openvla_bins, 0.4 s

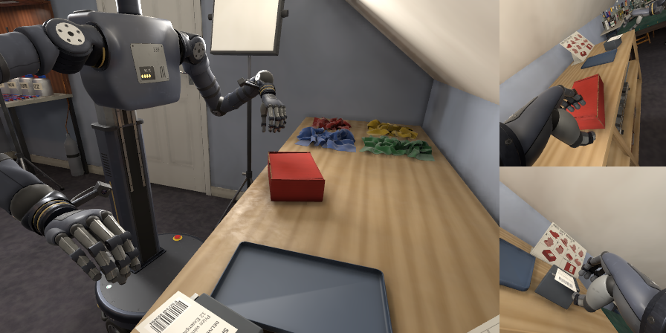R -184 152 410, 64 76 -14, 54 -57 -62, 36, tips 15 21 124, 21 72 125, 4 73 125, -13 73 122, -27 75 109. L 67 -140 1030, -7 99 10, -35 -12 93, 56, tips 15 -11 125, 21 -83 125, 4 -82 125, -13 -83 122, -28 -85 109. Base. Camera 1177, 0 -92 -39

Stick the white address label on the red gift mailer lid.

143 146 130 128 128 128 96 128 128 128 128 128 128 128 128 128 128 128 128 128 128 128 128 128 128 128 128 128 150 128 128 128 128 128 128 128 128 128 128 128 128 128 128 128 128 128 128
